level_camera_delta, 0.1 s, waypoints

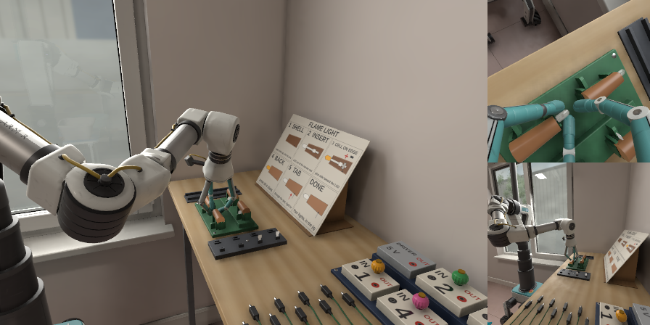R -88 455 877, -13 93 34, 64 -18 75, 12, tips 0 -13 200, 12 7 199, -9 6 200. Base. Camera 492, 0 33 95, 100 0 0

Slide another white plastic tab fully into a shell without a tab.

R501500500500501500503t500499500i500500500m499501500 B500500500
